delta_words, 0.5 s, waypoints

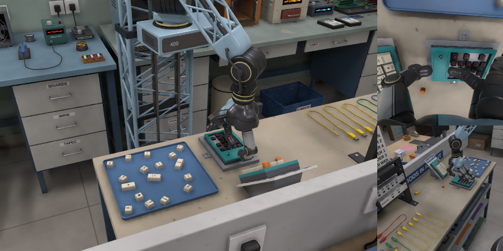R 151 645 859, -1 100 3, -39 -3 92, 33, tips 0 -29 158, 30 122 159, 0 27 160, -30 124 157. Camera 686, 1 55 84, 100 -1 0

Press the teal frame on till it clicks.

R down 6 away 1 tipnear 4 tipright 1 close 12t500506499i500502498m500493500r500500499
